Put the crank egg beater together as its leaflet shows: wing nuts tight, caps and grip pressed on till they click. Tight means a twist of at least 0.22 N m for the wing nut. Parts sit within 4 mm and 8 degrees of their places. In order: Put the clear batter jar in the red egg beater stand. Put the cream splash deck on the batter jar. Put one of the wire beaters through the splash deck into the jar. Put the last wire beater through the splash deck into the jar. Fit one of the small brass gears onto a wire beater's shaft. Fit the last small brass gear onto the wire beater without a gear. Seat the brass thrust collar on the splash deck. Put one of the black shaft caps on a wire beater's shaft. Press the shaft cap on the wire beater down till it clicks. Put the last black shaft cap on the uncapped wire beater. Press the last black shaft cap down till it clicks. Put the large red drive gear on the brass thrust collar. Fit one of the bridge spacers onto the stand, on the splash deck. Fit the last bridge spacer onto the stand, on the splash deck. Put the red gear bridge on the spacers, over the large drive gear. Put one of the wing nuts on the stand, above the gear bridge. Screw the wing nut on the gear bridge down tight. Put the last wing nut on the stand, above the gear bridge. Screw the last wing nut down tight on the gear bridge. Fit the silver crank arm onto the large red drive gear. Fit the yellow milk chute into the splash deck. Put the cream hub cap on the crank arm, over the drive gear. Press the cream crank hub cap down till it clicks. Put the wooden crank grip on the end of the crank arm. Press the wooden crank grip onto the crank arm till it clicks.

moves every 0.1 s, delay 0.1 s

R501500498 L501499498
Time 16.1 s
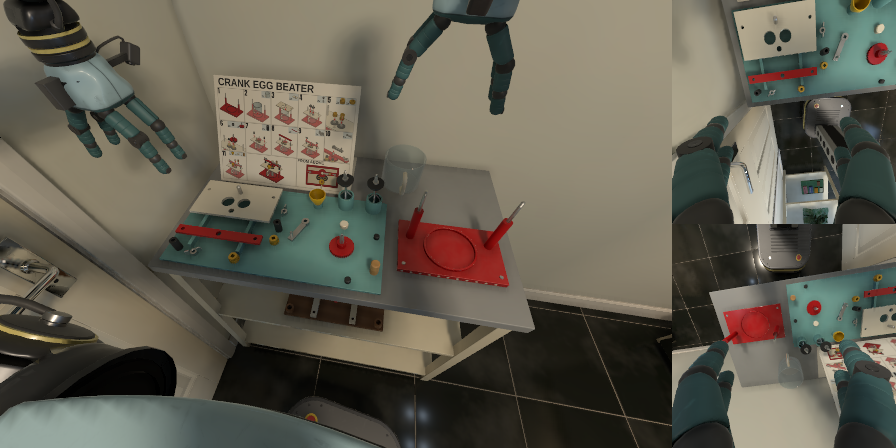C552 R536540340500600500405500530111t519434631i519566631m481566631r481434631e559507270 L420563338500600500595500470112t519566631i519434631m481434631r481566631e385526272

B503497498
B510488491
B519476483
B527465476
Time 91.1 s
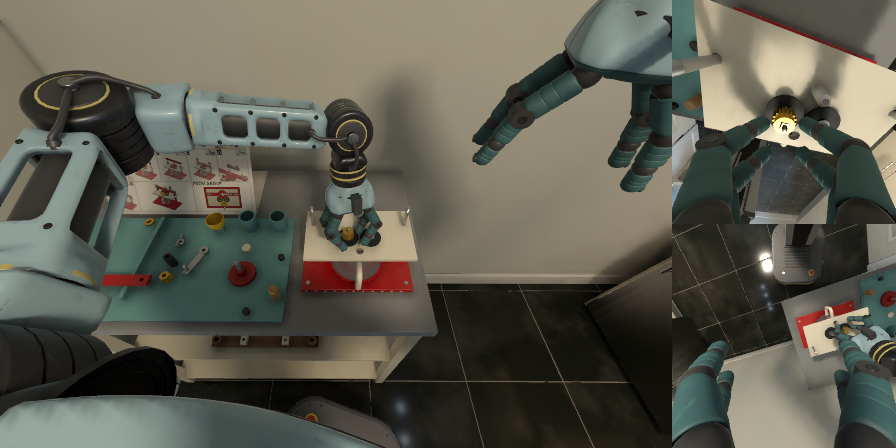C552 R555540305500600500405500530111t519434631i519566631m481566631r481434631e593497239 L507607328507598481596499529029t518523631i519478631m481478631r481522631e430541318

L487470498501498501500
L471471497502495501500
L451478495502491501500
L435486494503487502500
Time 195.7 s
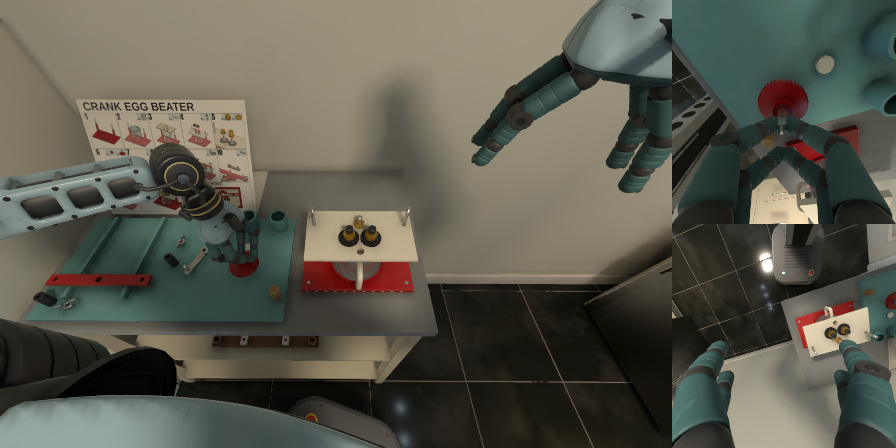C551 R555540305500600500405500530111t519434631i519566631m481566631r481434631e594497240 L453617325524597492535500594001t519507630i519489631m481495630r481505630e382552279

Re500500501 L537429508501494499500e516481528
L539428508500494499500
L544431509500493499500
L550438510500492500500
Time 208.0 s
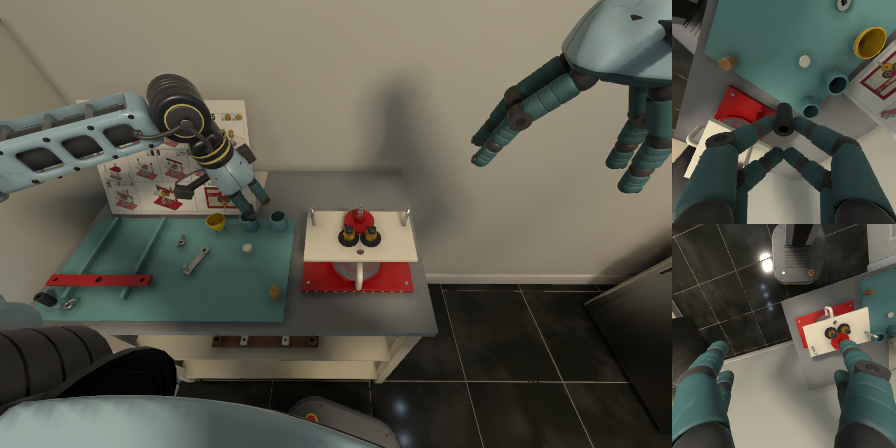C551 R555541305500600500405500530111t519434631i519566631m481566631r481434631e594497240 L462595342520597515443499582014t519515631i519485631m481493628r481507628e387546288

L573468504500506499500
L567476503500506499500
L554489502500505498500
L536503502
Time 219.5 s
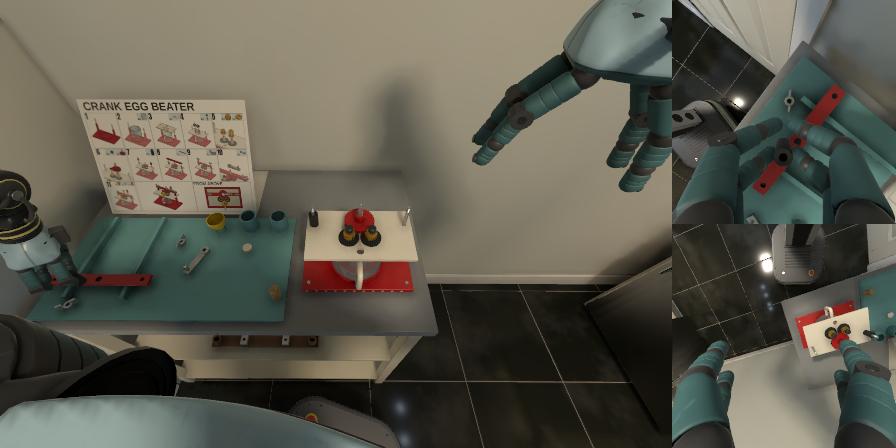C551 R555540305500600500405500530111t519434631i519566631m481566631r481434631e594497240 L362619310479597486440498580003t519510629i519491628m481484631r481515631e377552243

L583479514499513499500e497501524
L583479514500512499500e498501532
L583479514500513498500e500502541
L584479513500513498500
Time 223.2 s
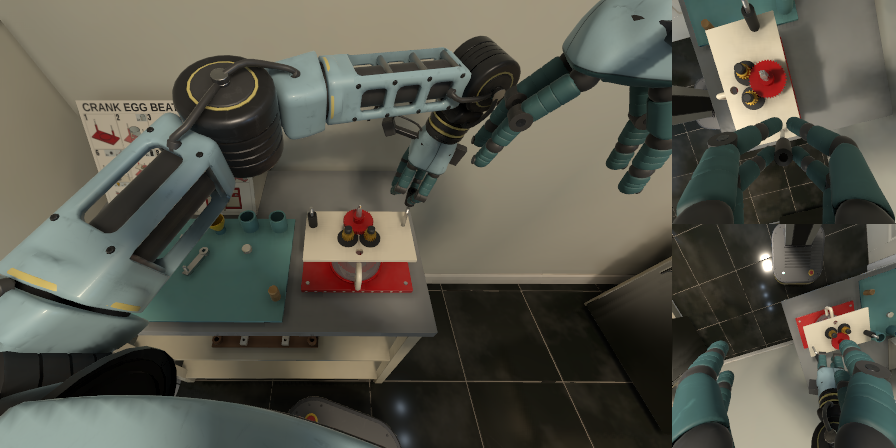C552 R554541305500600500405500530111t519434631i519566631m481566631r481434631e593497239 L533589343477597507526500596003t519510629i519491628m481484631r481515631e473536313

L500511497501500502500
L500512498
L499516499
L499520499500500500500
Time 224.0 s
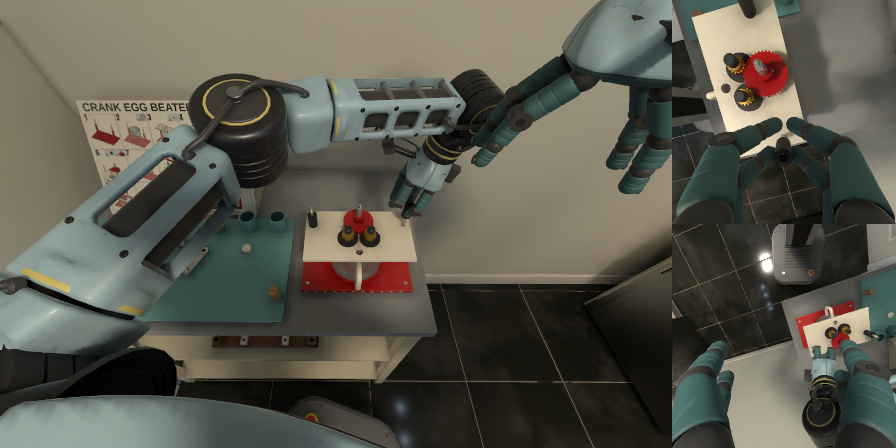C552 R554541305500600500405500530111t519434631i519566631m481566631r481434631e593497239 L533599342475597507526500596003t519510629i519491628m481484631r481515631e474541313

L499519499
hold
hold
hold
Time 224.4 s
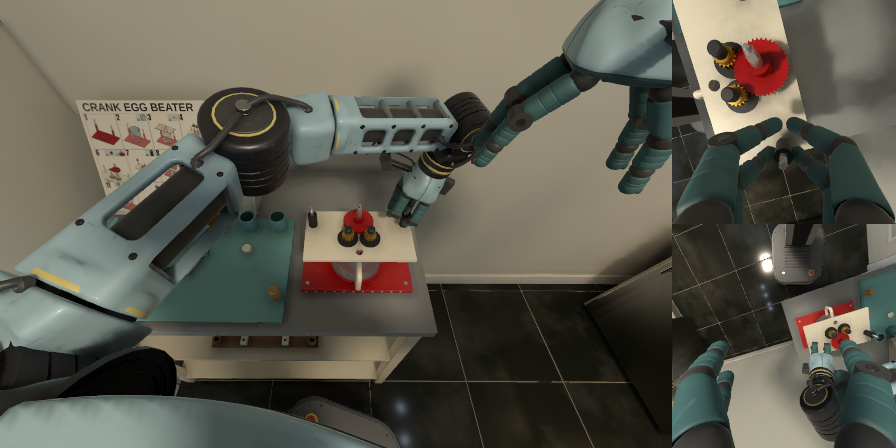C552 R554541305500600500405500530111t519434631i519566631m481566631r481434631e593497239 L533606342475597507526500596003t519510629i519491628m481484631r481515631e475544313

hold
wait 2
L498500499
hold
hold
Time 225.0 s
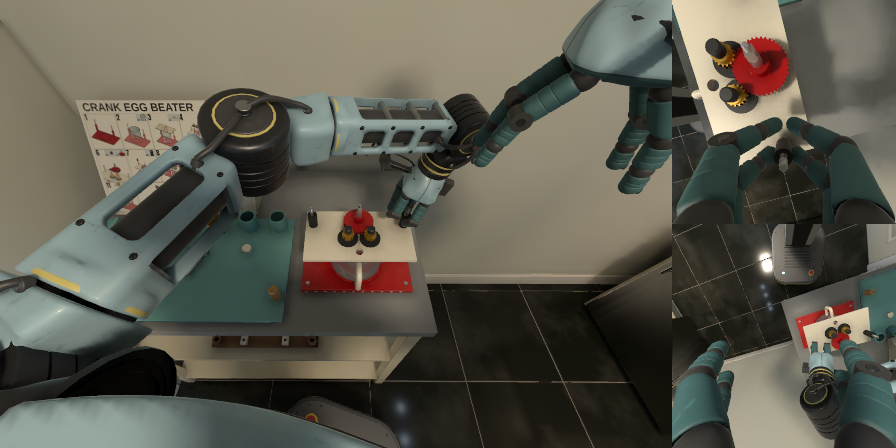C552 R554541305500600500405500530111t519434631i519566631m481566631r481434631e593497240 L533606342475597507526500596003t519510629i519491628m481484631r481515631e474544314

L498500499
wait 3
Lt500505501i500496501m500503499r500498499
Lt500512502i500487502m500494500r500507500
Lt500517502i500482503m500489501r500513501
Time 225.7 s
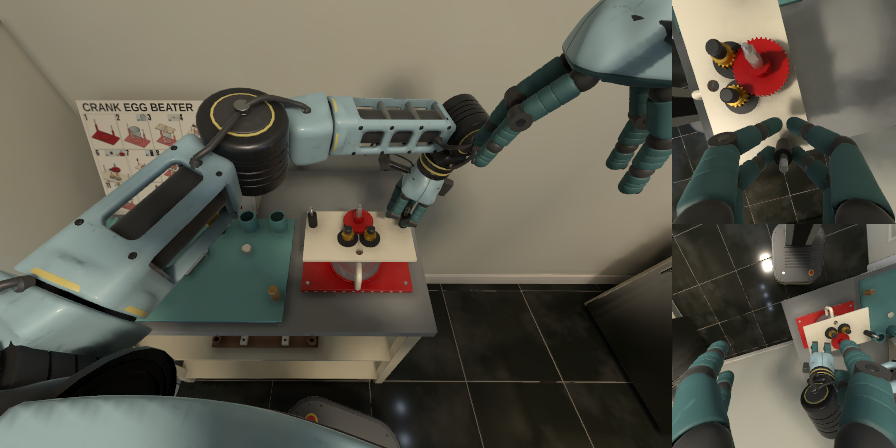C551 R554541305500600500405500530111t519434631i519566631m481566631r481434631e593497240 L533606342476597507526500596003t519510629i519491628m481484631r481514631e474544314

Lm500488500r500513500
Lr500509500
Lm500496500
Li500498500
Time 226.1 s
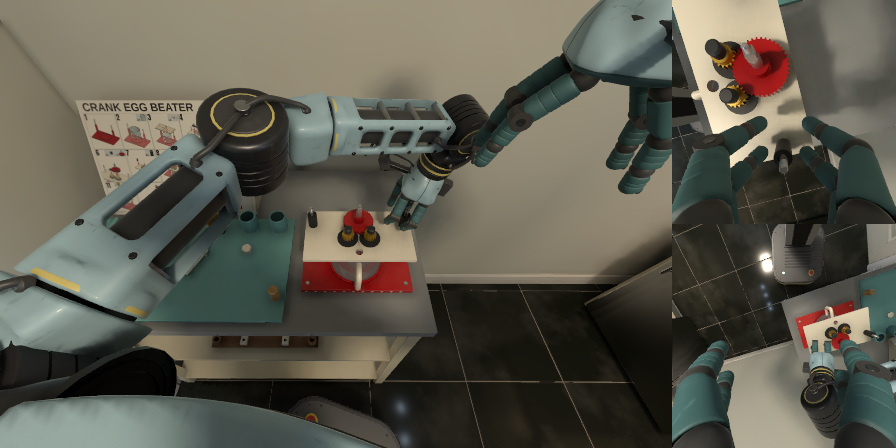C552 R554541305500600500405500530111t519434631i519566631m481566631r481434631e593497239 L533606342475597507526500596036t519527631i519474631m481473631r481527631e474544314

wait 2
L499497499
L499491499
L498481499
L497468499
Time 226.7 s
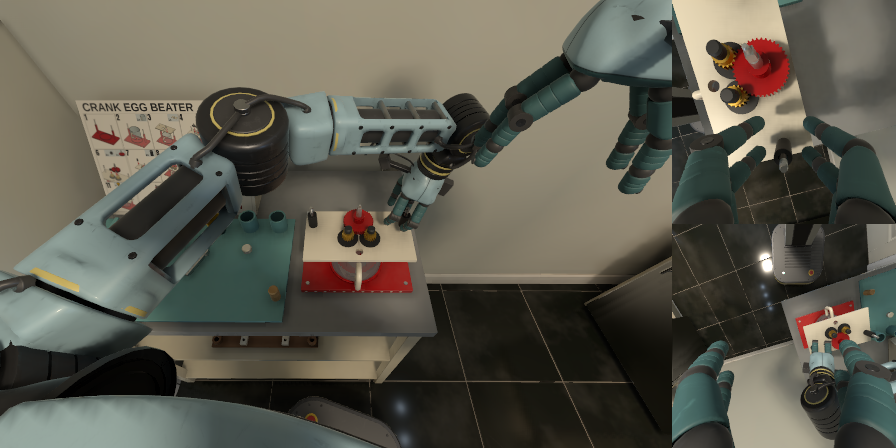C552 R554541305500600500405500530111t519434631i519566631m481566631r481434631e593497239 L533605342475597507526500596039t519527631i519472631m481472631r481528631e474544314

L492457498
L472457496500499499500
L450465493499498498500
L431478491499497497500
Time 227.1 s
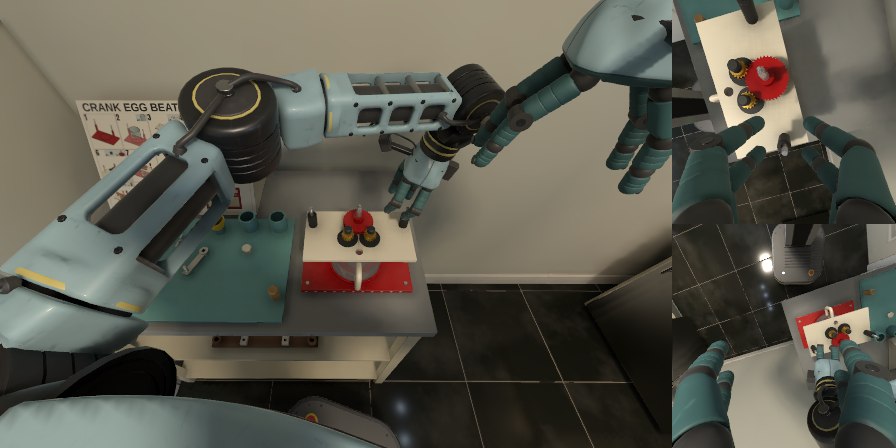C552 R554541305500600500405500530111t519434631i519566631m481566631r481434631e593497239 L532596342476597507527499596039t519527631i519472631m481472631r481528631e471538314

L420489490498496497500
L415496489498496497500
L414499487498496497500
L415500487498496497500
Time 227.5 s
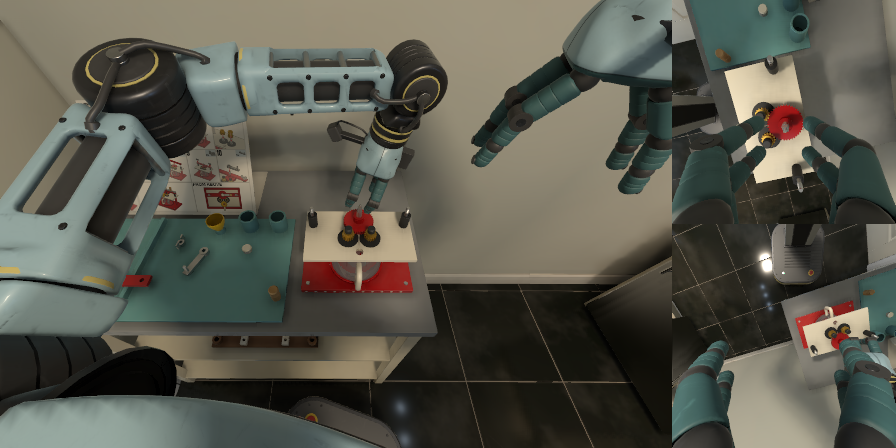C552 R554541305500600500405500530111t519434631i519566631m481566631r481434631e593497239 L509589340480598506523499597039t519527631i519472631m481472631r481528631e446534319

L415500486498496497500e414505478
L415501487498496497500
L415501487498496497500
L415501487498496497500
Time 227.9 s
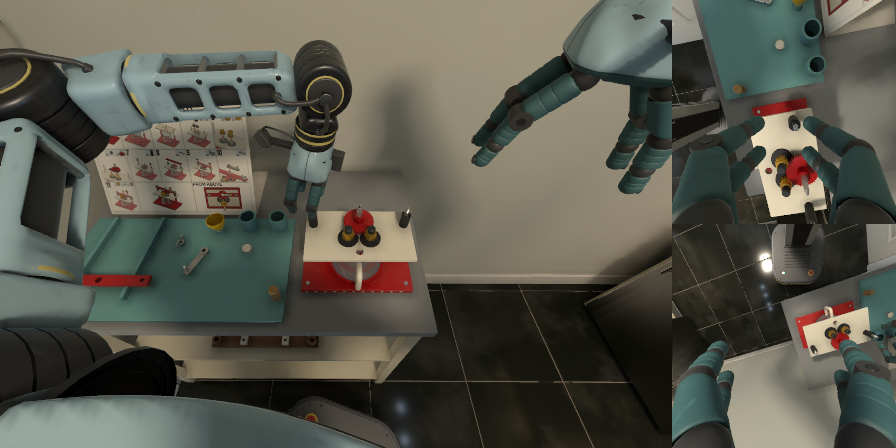C552 R554540305500600500405500530111t519434631i519566631m481566631r481434631e593497239 L483589336484599505519498598039t519527631i519472631m481472631r481528631e418535313

L415501487498496498500
L415501487498496498500
L416501486498496498500
L416503486499496498500
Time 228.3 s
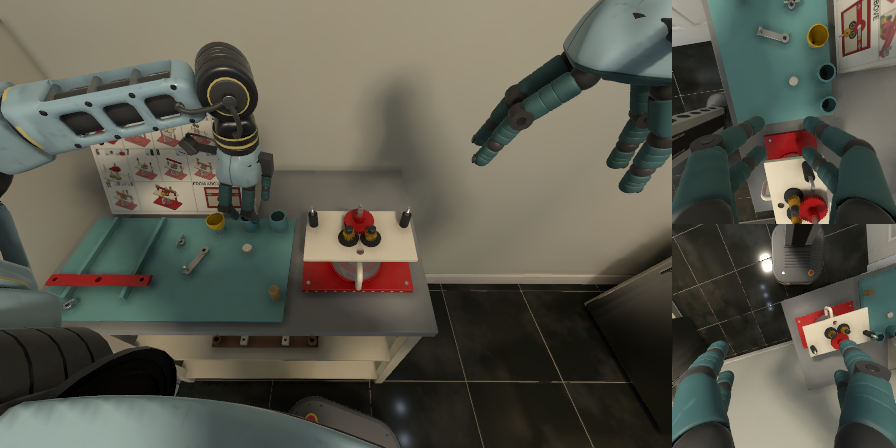C551 R555540305500600500405500530111t519434631i519566631m481566631r481434631e594497240 L457589333488599503515499599039t519527631i519472631m481472631r481528631e395541298

L416505487499496498500
L417511487499496498500
L419519487499496498500e479528435
L422528487499496498500
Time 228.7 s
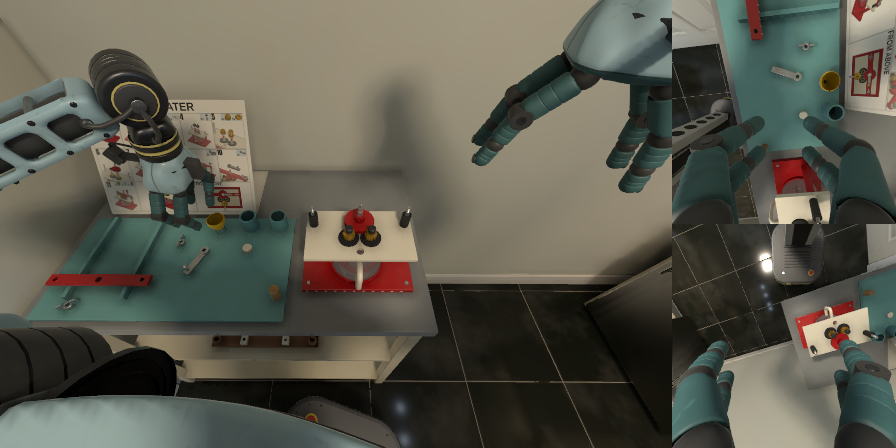C551 R555540305500600500405500530111t519434631i519566631m481566631r481434631e594497240 L431590330492600502511499599039t519527631i519472631m481472631r481528631e381550277

L425536487499496498500
L427542488499496498500
L428545488500497498500e499515454
L428547488500497498500e501512461
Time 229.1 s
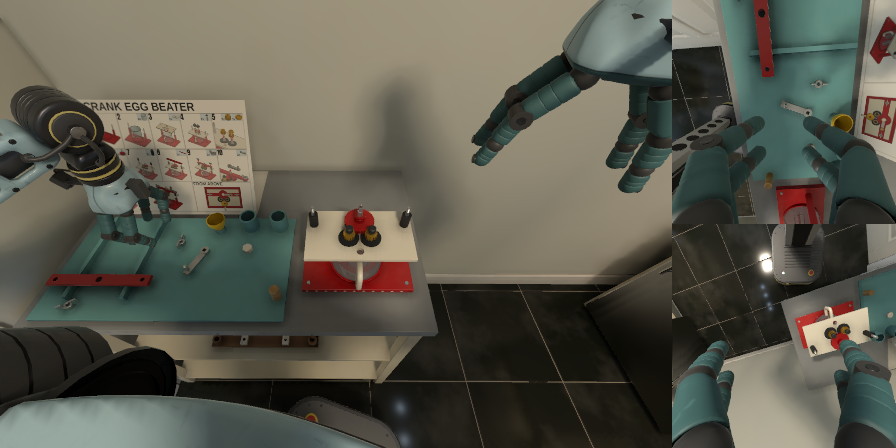C551 R555540305500600500405500530111t519434631i519566631m481566631r481434631e594497240 L408600326495600500507500600039t519527631i519472631m481472631r481528631e377557258

L429547488500497498500e502510469
L429547488500497498500e502506477
L431547488500497499500e502506483
L436544489500497499500
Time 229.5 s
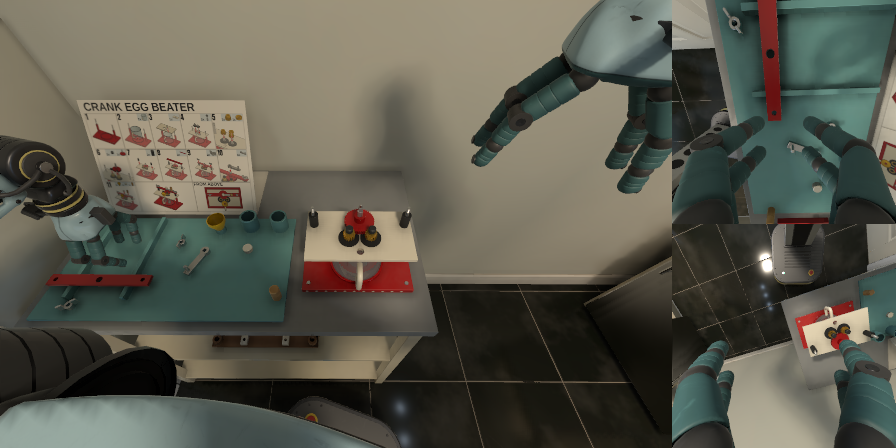C551 R555541305500600500405500530111t519434631i519566631m481566631r481434631e594497240 L386615324499600500504501600039t519527631i519472631m481472631r481528631e378561248

L444540489501497499500
L458533491
L471526493
L483517496
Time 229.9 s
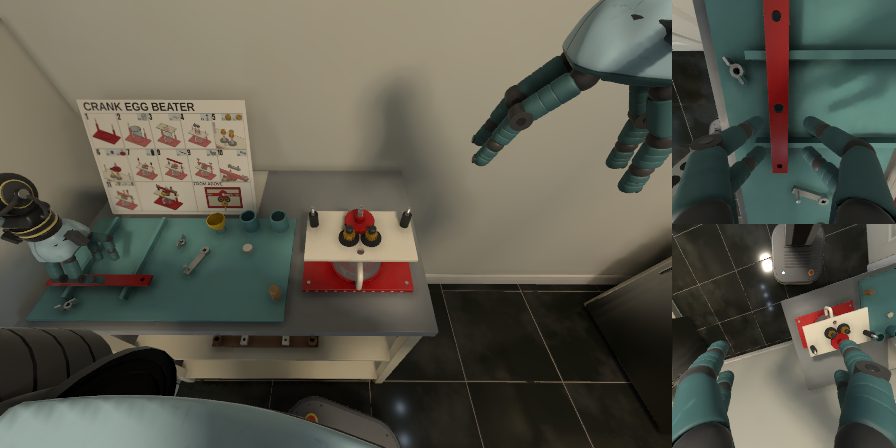C551 R555540305500600500405500530111t519434631i519566631m481566631r481434631e594497240 L368628321502600499501500600039t519527631i519472631m481472631r481528631e378562246

hold
hold
hold
hold
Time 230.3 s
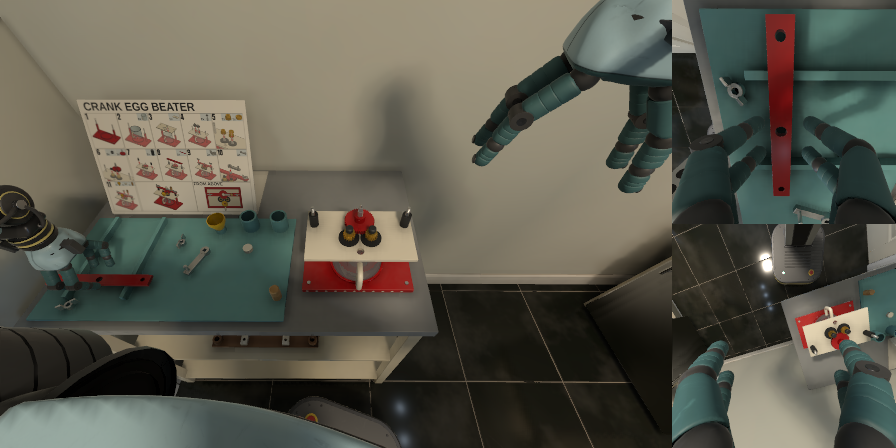C551 R555541305500600500405500530111t519434631i519566631m481566631r481434631e594497240 L364632320501600500501500600039t519527631i519472631m481472631r481528631e378562246

hold
hold
hold
L502499498
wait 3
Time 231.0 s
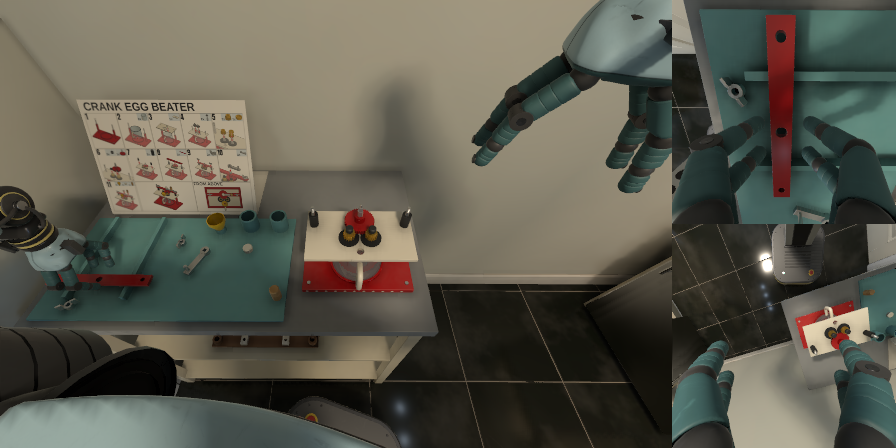C551 R555541305500600500405500530111t519434631i519566631m481566631r481434631e594497240 L364632320501600500501500600039t519527631i519472631m481472631r481528631e378562246

hold
L502504498
L503508497499499501500
L503512496
L502512497e501504500
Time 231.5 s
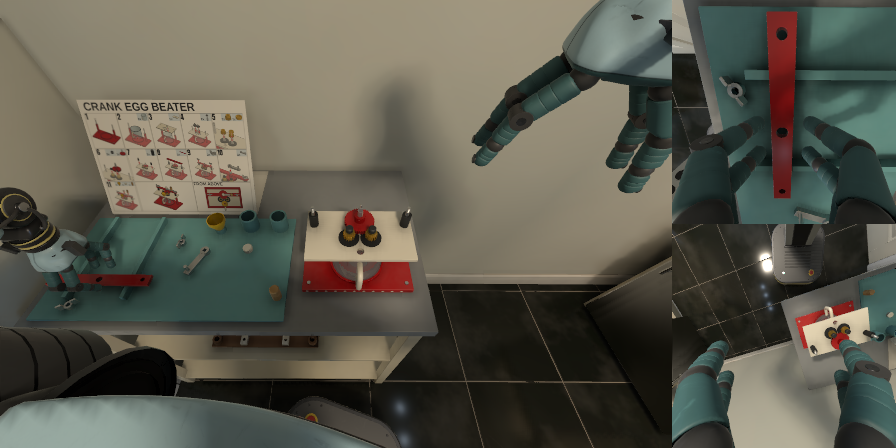C551 R555541305500600500405500530111t519434631i519566631m481566631r481434631e594497240 L364633320501600500501500600039t519527631i519472631m481472631r481528631e378562246

L501509498e501505500
Le501504500
hold
hold
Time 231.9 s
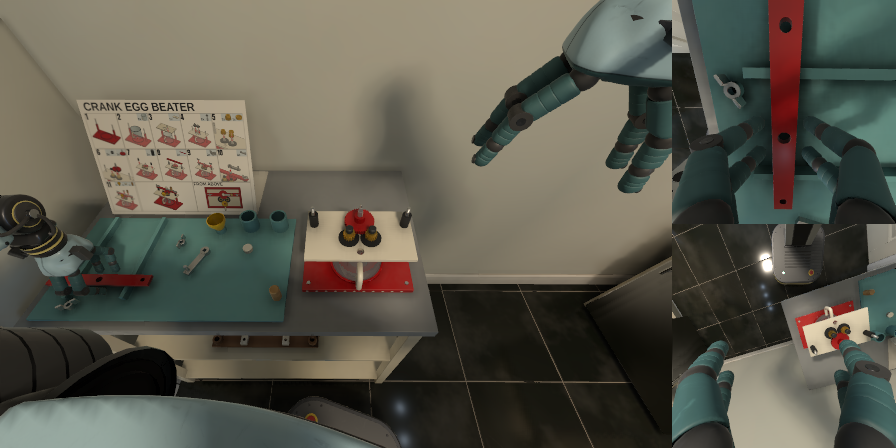C551 R555541305500600500405500530111t519434631i519566631m481566631r481434631e594497240 L364637319500600499500501600039t519527631i519472631m481472631r481528631e378563247

hold
hold
Lt500495500i500505500m500505500r500495500
hold
Lt500494500i500505500m500505500r500495500
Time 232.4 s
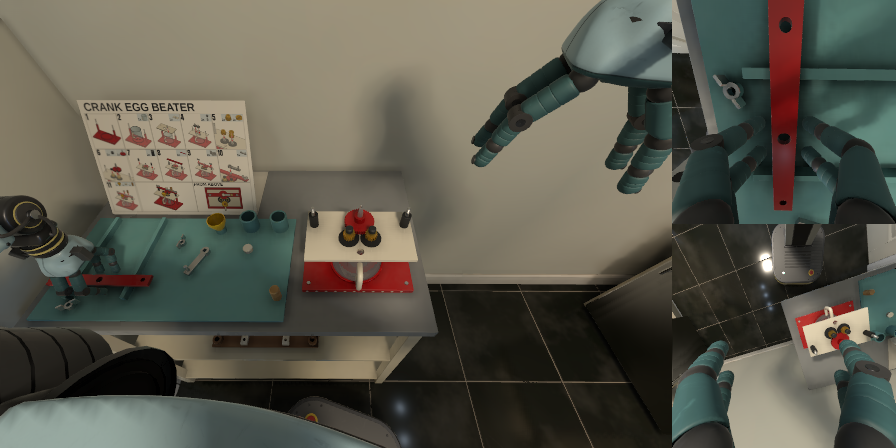C551 R555541305500600500405500530111t519434631i519566631m481566631r481434631e594497240 L364637319500600499500501600035t519525631i519474631m481474631r481527631e378563247

Lt500494500i500505500m500505500r500495500
Lt500494500i500505500m500505500r500495500
Lt500494500i500505500m500505500r500495500
Lt500500499i500502500m500505500r500495500
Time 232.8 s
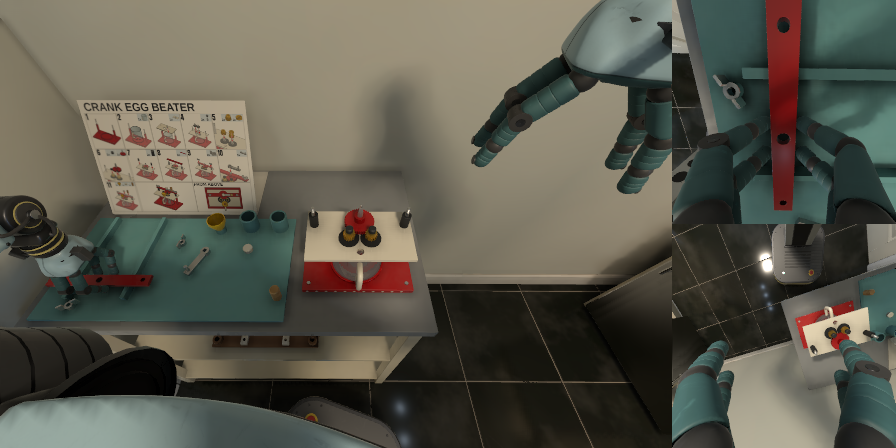C551 R555541305500600500405500530111t519434631i519566631m481566631r481434631e594497240 L364637319500600499500501600024t519519632i519479631m481479631r481521631e378563247

Li500500499m500500499r500495500
Lt500496499i500505499m500504499r500497499
Lt500491498i500511497m500510497r500492497
Lt500487496i500517494m500517494r500485494
Li500518493m500518493r500484493
L501497499t500488496i500518493r500484494
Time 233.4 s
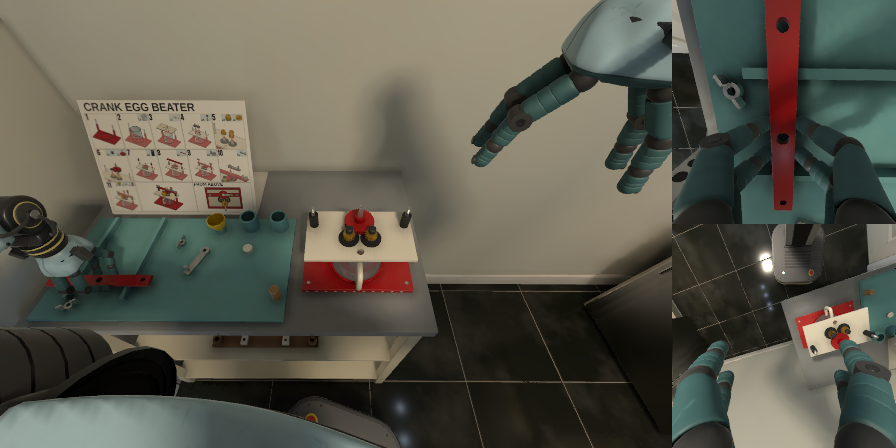C551 R555541305500600500405500530111t519434631i519566631m481566631r481434631e594497240 L364637319500600499500501600021t519517631i519480631m481480631r481518631e378563247

L501493499
L503487499m500517494
L508480500
L519472502
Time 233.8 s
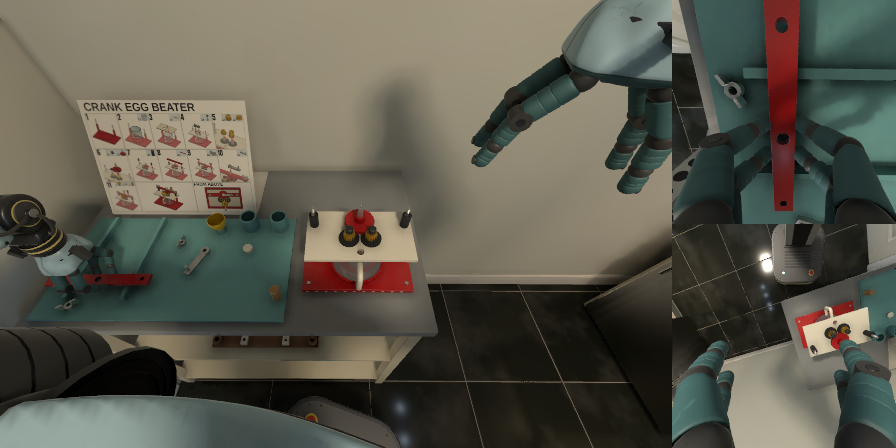C551 R555541305500600500405500530111t519434631i519566631m481566631r481434631e594497240 L365636319500600499500501600020t519517631i519480631m481481631r481518631e378563246

L531464503
L543456505e500499498
L552450507
L558446508
